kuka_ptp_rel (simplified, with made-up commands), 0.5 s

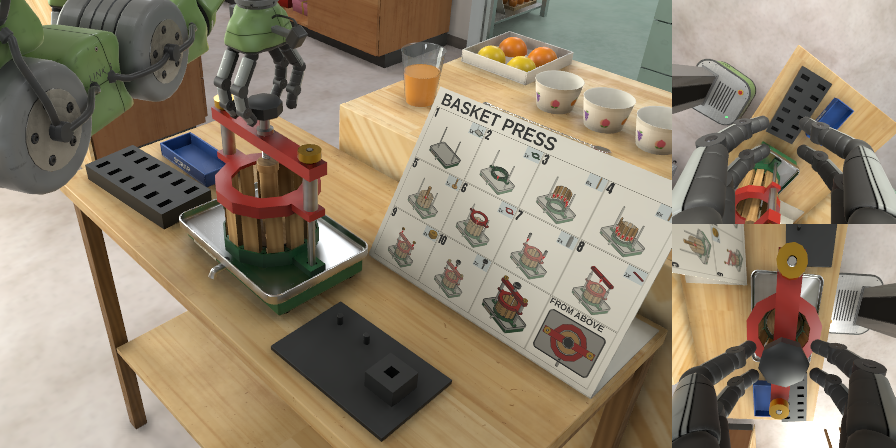R joints -30 7 69 30 129 135 -25, 512 52 282, 0 0 -100, -100 -8 0, 60, tips 19 -38 147, 18 38 146, -18 38 147, -18 -38 147. L joints 29 -30 84 61 67 -156 -109, 400 378 284, 0 0 -100, 83 55 -1, 32, tips 18 24 147, 18 -24 146, -18 -24 147, -18 24 147. Torso joints 826. Base. Camera -22 -709 728, 54 61 -58, 75 -66 1

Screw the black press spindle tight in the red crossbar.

R: PTP_REL {A1 -0.06, A2 -0.01, A3 4.96, A4 -7.77, A5 2.92, A6 -4.42, A7 -41.46}
L: GRIP(32.4)
